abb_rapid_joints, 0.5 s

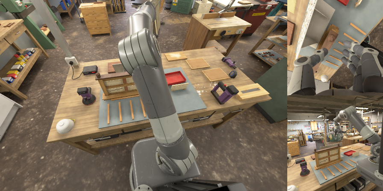R joints -31 35 -50 75 -4 99 105, 662 3 376, -1 0 -100, -88 -48 1, 45, tips 0 -35 176, 30 33 178, 0 33 178, -30 33 178. Torso joints 865. Base. Head -11 53. Camera 13 143 846, 59 -11 -80, -19 -98 0
MoveAbsJ [-31.2,34.8,-49.6,75.0,-4.3,98.9,104.5], vmax, fine, tool0;
g_MoveTo 44.7;
Set_thumb [0.0,-34.9,175.6];
Set_index [30.3,33.2,177.9];
Set_middle [0.0,33.1,177.9];
Set_ring [-30.3,32.9,177.9];
Set_torso [865.5];
Set_base [0.0,0.0,0.0];
Set_head [-10.9,53.3];

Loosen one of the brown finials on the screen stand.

MoveAbsJ [-32.2,43.7,-57.8,73.2,6.6,97.8,137.5], vmax, fine, tool0;
g_MoveTo 47.9;
Set_thumb [0.0,-36.6,176.1];
Set_index [30.3,34.9,178.1];
Set_middle [0.0,34.9,178.1];
Set_ring [-30.3,34.7,178.1];
